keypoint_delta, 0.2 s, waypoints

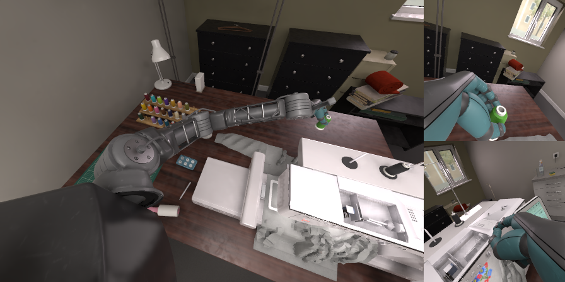R 458 442 -93, -3 60 80, 100 -1 4, 0, tips 32 78 94, 29 110 122, 6 40 64, -9 37 58. L 464 427 407, 75 62 -24, -30 -1 -95, 24, tips 16 -26 124, 24 -65 125, 6 -66 125, -10 -43 56. Base. Camera 846, 0 82 57, 100 0 0

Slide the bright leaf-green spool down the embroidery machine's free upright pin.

R517551491502498503502498502t500500500i500500500m500500500r500500500 L525475467497498499493498469t501484495i499507498m500508497r500501501 B500500500
